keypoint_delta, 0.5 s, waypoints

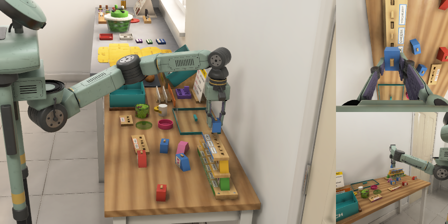R 198 738 1619, 0 100 0, -99 0 -13, 31. Base. Camera 926, 1 40 92, 100 -3 0

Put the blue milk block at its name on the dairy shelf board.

R499521502472501496531501504 B500499500
